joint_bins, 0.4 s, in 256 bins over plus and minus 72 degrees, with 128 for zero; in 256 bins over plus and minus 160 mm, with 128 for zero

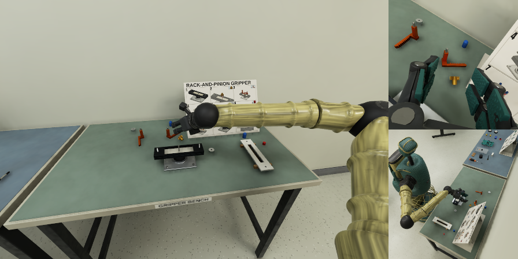R joints 110 54 79 127 53 60 70, 749 -117 123, 77 24 -58, 30 -95 0, 58. Torso joints 468. Head -14 32. Camera 137 -22 489, 82 -21 -53, -24 -97 0

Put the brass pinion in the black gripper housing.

122 127 124 111 140 100 96 131 128 128 128
